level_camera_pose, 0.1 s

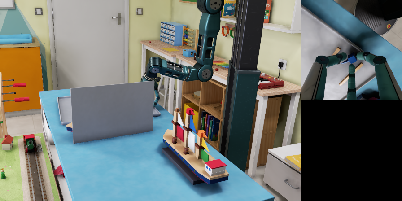R 5 598 1604, 1 100 0, 43 0 -90, 31, tips 0 -24 152, 21 12 152, -21 12 152. Base. Camera 624, 1 34 94, 100 -3 0
R501649651501600500543500410031t500500500i500500500m500500500 B500500500

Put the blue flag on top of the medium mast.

R501649651500600500543500410025t500504500i496498500m504498500
